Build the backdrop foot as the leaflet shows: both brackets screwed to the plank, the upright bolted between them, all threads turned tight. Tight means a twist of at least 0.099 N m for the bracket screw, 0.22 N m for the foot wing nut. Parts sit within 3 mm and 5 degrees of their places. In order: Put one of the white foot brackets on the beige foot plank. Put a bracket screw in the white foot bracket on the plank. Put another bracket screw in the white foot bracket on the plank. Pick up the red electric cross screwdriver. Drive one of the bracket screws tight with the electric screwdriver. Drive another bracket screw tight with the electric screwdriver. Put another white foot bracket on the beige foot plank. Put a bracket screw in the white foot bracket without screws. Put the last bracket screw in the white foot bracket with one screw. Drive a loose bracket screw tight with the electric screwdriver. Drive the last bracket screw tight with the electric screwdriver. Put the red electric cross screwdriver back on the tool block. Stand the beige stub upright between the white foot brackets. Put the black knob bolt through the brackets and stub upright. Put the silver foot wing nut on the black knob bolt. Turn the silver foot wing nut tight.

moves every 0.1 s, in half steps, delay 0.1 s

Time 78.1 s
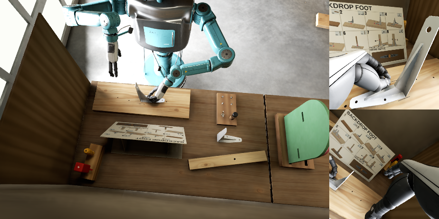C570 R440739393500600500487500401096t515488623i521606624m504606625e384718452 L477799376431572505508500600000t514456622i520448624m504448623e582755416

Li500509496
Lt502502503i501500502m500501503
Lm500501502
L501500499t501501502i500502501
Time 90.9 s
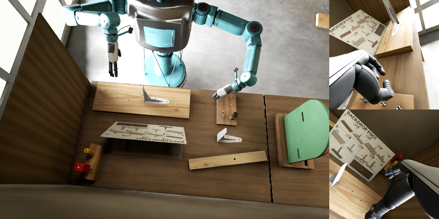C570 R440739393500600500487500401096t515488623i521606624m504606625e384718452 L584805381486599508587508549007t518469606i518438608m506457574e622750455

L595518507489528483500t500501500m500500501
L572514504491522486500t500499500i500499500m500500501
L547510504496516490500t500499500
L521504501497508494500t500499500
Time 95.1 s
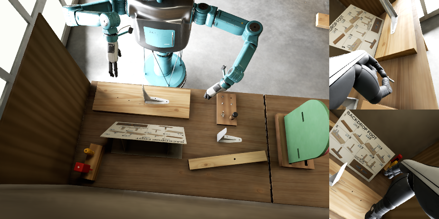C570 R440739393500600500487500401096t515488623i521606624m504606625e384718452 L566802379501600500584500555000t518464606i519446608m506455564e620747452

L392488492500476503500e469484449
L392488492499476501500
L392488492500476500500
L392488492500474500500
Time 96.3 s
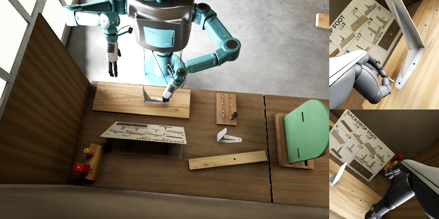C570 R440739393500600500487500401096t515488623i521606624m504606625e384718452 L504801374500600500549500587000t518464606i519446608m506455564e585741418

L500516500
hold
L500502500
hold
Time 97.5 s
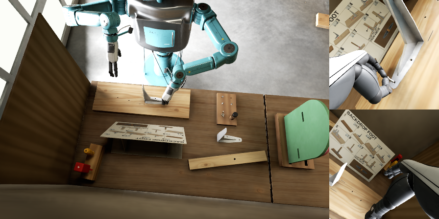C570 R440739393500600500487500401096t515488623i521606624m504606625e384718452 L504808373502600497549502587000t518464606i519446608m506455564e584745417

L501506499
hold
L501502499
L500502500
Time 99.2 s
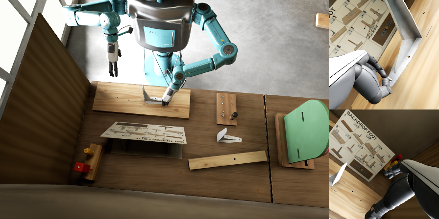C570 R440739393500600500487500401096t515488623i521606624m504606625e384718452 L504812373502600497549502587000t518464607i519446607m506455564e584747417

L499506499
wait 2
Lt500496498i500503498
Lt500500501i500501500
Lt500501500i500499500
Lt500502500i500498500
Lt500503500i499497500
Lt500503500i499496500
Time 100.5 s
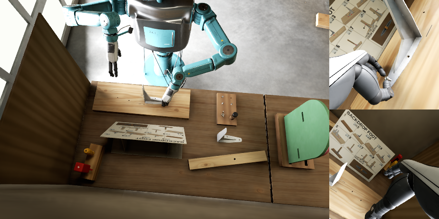C570 R440739393500600500487500401096t515488623i521606624m504606625e384718452 L504813373502600497549502587007t517471607i518441607m506456564e584747417

Lm500500506
Lm500500506
L500492500t500499500m500501504
L500480500m500500503
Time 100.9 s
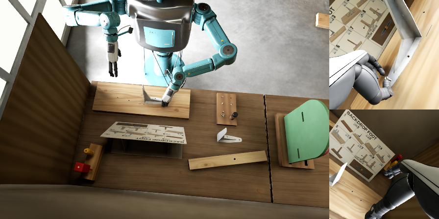C570 R440739393500600500487500401096t515488623i521606624m504606625e384718452 L504812373502600497549502587006t517469607i518438607m506456572e584747417

L510462501e513474507
L525444500e527464515
L551452500m500500501e548474528
L581480498e567492541
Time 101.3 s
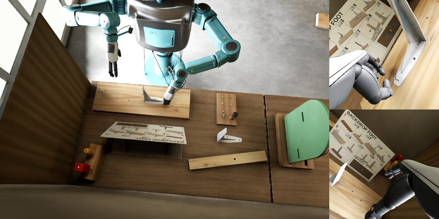C570 R440739393500600500487500401096t515488623i521606624m504606625e384718452 L508803372501600496549502587006t518468607i518438607m506456574e586743418

L600504498501502501500e579504553
L609510498e577508559
L609510498503500500500
L606510498
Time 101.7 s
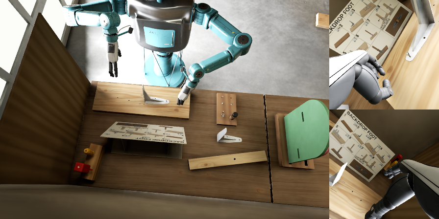C570 R440739393500600500487500401096t515488623i521606624m504606625e384718452 L530803372501600497549502587005t518468607i518438607m506457574e602743429

L606510498
L606510498
L607508497
L606508498501500501500
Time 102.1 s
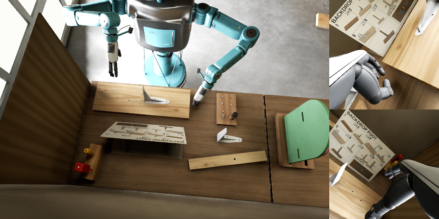C570 R440739393500600500487500401096t515488623i521606624m504606625e384718452 L553805372501600498549502587005t518468607i518438607m506457574e614746442

L606510498503500500500
L606510498
L607510497
L607510497
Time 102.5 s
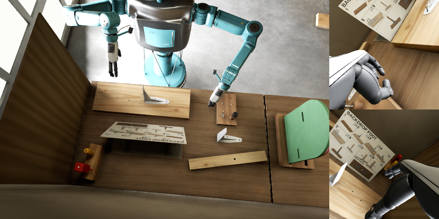C570 R440739393500600500487500401096t515488623i521606624m504606625e384718452 L576807371500600499549501587005t518468607i518438607m506457574e621748454

L606510498
L606508498503500500500
L593508500
L568506500
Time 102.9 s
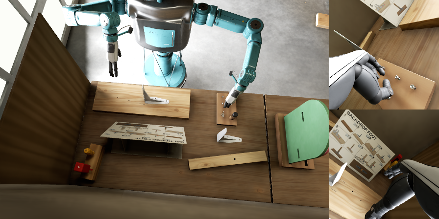C570 R440739393500600500487500401096t515488623i521606624m504606625e384718452 L598809371500600500549500587005t518468607i518438607m506457574e624750460

L540504500
L516500499
L504500499
hold
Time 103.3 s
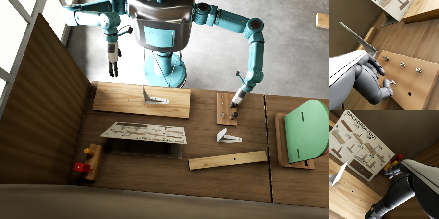C570 R440739393500600500487500401096t515488623i521606624m504606625e384718452 L606810371500600500549500587005t518468607i518438607m506457574e624750461

hold
L500518500
L500534500
L500536500
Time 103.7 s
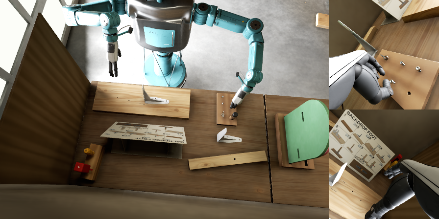C570 R440739393500600500487500401096t515488623i521606624m504606625e384718452 L606812371500600500549500587005t518468607i518438607m506457574e624750460

L499524499
L500514500
hold
hold
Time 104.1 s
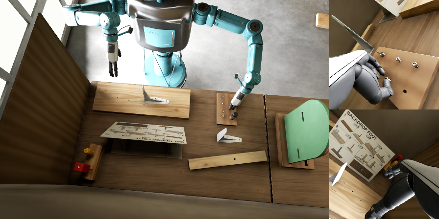C570 R440739393500600500487500401096t515488623i521606624m504606625e384718452 L606817371500600500549500587005t518468607i518438607m506457574e623751459

hold
Lt500495500i500505501
hold
Li501505500
Li501506500
Lt500501500i500503500
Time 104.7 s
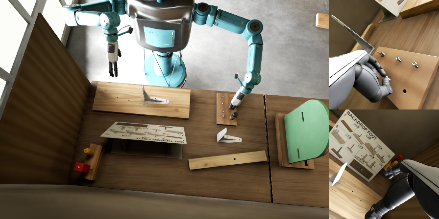C570 R440739393500600500487500401096t515488623i521606624m504606625e384718452 L606817371500600500549500587000t518463607i518443608m506457574e623751459

Lt500501498i500502498m500500499
Lt501499497i501502497m500500497
hold
Lt500497499i500504499m500500497
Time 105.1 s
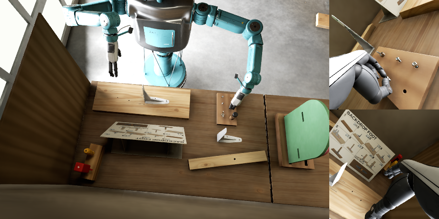C570 R440739393500600500487500401096t515488623i521606624m504606625e384718452 L606817371500600500549500587000t518464606i519445607m507457573e623751459

Li500504499m500500497
Lt500496499i500505499m500500497
Lt501495498i501505498m500500497
Lt501494497i501505497m500500497
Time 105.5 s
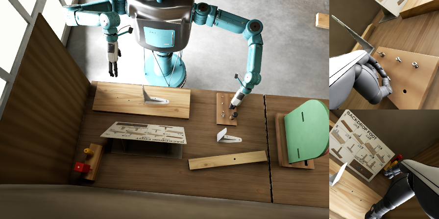C570 R440739393500600500487500401096t515488623i521606624m504606625e384718452 L606817371500600500549500587000t518464606i519446607m507456569e623751459

L500488500t501493497i501506497m500500497
L500466500m500500497
L486450500499498501500
L458450503499494501500m500499498
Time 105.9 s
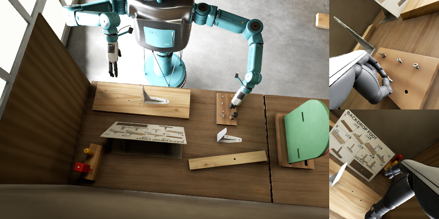C570 R440739393500600500487500401096t515488623i521606624m504606625e384718452 L606814371500600500549500587000t518464606i519446608m507456566e624751460

L429462506500488500500
L405476505500482500500
L391486505500480500500
L387488506501478501500
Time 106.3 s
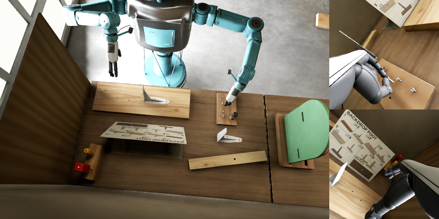C570 R440739393500600500487500401096t515488623i521606624m504606625e384718452 L592806372500600500542500591000t518464606i519446608m507455564e624749461

L387490509501478501500
L388490508499478501500e479490451
L388490508499478501500e470486439
L388488508500478500500e459486428
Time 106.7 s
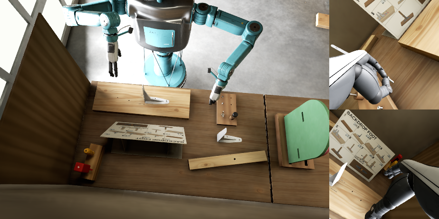C570 R440739393500600500487500401096t515488623i521606624m504606625e384718452 L568803373500600500527500596000t518464606i519446608m507455564e621748453

L388490508501478501500e449488421
L387490506500480503500
L388490508500480500500
L388488508500478500500
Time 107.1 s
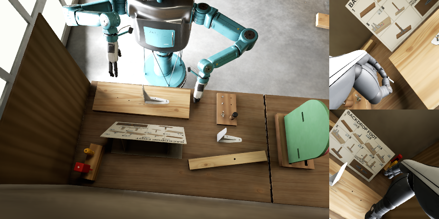C570 R440739393500600500487500401096t515488623i521606624m504606625e384718452 L541801375500600500510500600000t518464606i519446608m507455564e606745432

L388488508500478500500e405484423
L388490508500478500500
L387490506500478500500
L387490509500480500500
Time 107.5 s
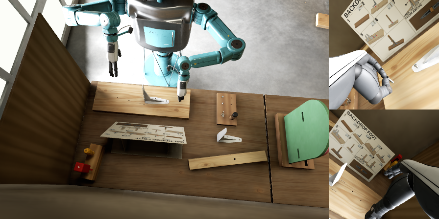C570 R440739393500600500487500401096t515488623i521606624m504606625e384718452 L520798377500600500495500600000t518464606i519446608m507455564e590743420

L388488508499480501500e378488461
L388490508499480501500
L405502507500482500500t500494497i502507495m500500499
L435528506500488500500
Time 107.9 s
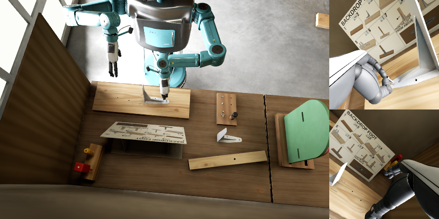C570 R440739393500600500487500401096t515488623i521606624m504606625e384718452 L495796378500600500479500598000t518464606i519446608m507455564e563742411

L467542502
L489544500
L499530499
L501514501500500500500
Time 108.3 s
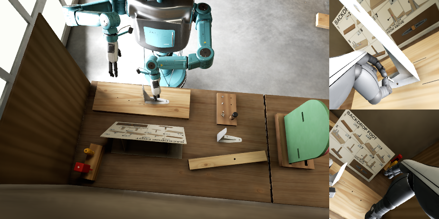C570 R440739393500600500487500401096t515488623i521606624m504606625e384718452 L486804379500600500474500597000t517464606i520446608m507455563e552747410

hold
L500500500
hold
L501502499
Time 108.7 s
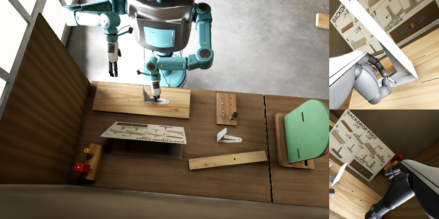C570 R440739393500600500487500401096t515488623i521606624m504606625e384718452 L486805379500600500474500597000t517464606i520446608m507455563e552748410

L504504499
L506508497
L503512497
L500514500
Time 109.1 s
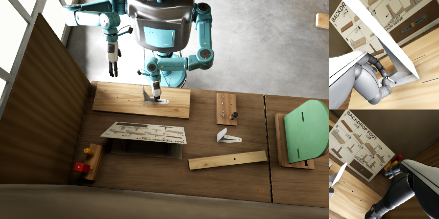C570 R440739393500600500487500401096t515488623i521606624m504606625e384718452 L487807378500600500474500597000t517464606i520446608m507455563e553749410

L499512501
L500508500
L501504499
L501504499e500494500
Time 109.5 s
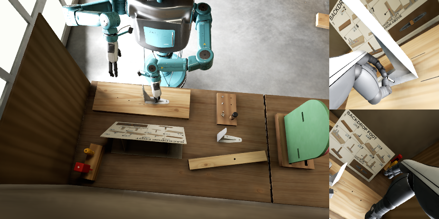C570 R440739393500600500487500401096t515488623i521606624m504606625e384718452 L487809379500600500474500597000t517464606i520446608m507455563e553750410

Lt502494497
L500502500
L500502500
L500504500
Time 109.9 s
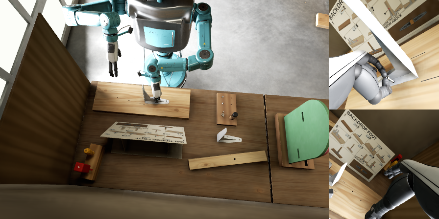C570 R440739393500600500487500401096t515488623i521606624m504606625e384718452 L487809378500600500474500597000t518464606i521446608m507455563e553749410

L500504500
L500504500
L500506500
hold
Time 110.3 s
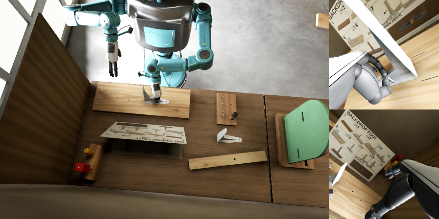C570 R440739393500600500487500401096t515488623i521606624m504606625e384718452 L487810378500600500474500597000t518465606i521446608m507455563e553749410

hold
L500500500
L500494500
L500492500
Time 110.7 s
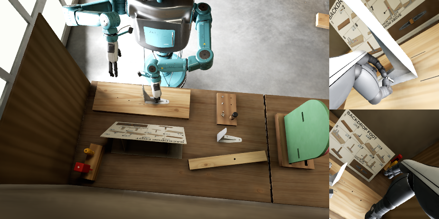C570 R440739393500600500487500401096t515488623i521606624m504606625e384718452 L487810378500600500474500597000t518465606i521447607m507455563e553750410

L500490500
L500486500
L500486500
L500492500
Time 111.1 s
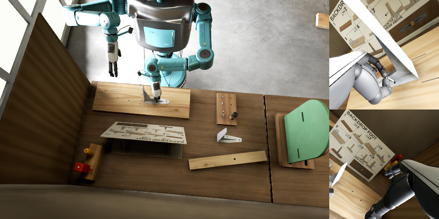C570 R440739393500600500487500401096t515488623i521606624m504606625e384718452 L487807378500600500474500597000t518465606i521447607m507455563e553748410

hold
L501498499
hold
L500500500t502493497i500506497
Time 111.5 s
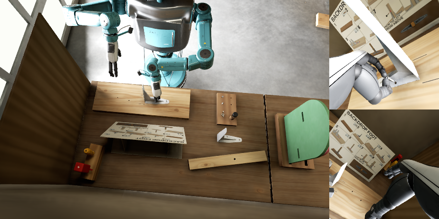C570 R440739393500600500487500401096t515488623i521606624m504606625e384718452 L487806378500600500474500597000t518465606i521447607m507455563e553748410

hold
L497506503
L497512506
L499514507
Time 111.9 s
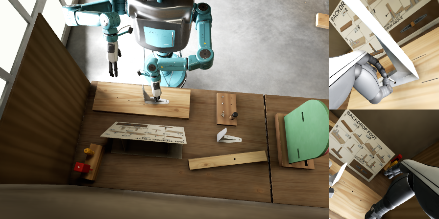C570 R440739393500600500487500401096t515488623i521606624m504606625e384718452 L487808379500600500474500597000t519464606i520446608m507455563e553749410

L500510503
L501506499
hold
L501502499
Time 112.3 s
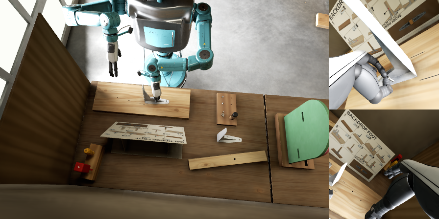C570 R440739393500600500487500401096t515488623i521606624m504606625e384718452 L487809379500600500474500597000t519464606i520446608m507455563e553749410

L500502500
L500504500
L500506500
L500508500
L501510501
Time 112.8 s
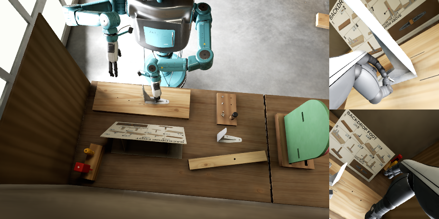C570 R440739393500600500487500401096t515488623i521606624m504606625e384718452 L487809379500600499474500597000t519464606i520446608m507455563e553750410

L501510501
hold
hold
L500502500
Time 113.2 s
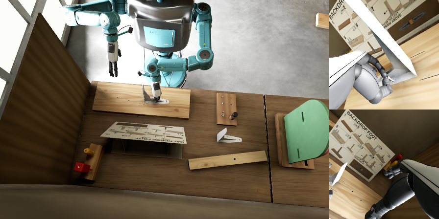C570 R440739393500600500487500401096t515488623i521606624m504606625e384718452 L487810379500600499474501597000t519464606i520446608m507455563e553750410

L500496500
L500492500
L500488500
L500486500
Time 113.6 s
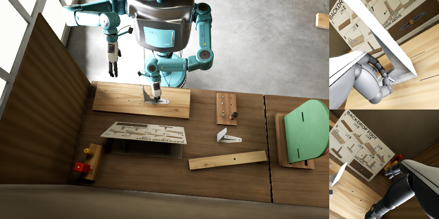C570 R440739393500600500487500401096t515488623i521606624m504606625e384718452 L487809379500600500474500597000t519464606i520446608m507455563e553750410

L500486500
L500490500
hold
hold
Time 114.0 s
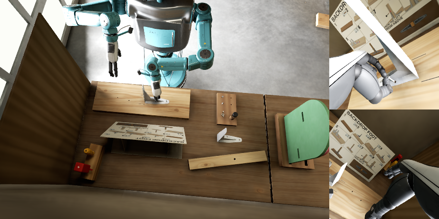C570 R440739393500600500487500401096t515488623i521606624m504606625e384718452 L487806379500600500474500597000t519464606i520446608m507455563e553748410

hold
L501512499497500503500
L504520499493500504500e506506500
L504518499
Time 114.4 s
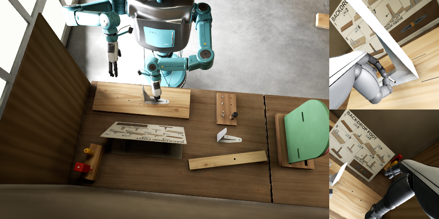C570 R440739393500600500487500401096t515488623i521606624m504606625e384718452 L487808379499600498474501597000t519464606i520446608m507455563e553749410

L501508499
L501504499
L501502499
L501502499
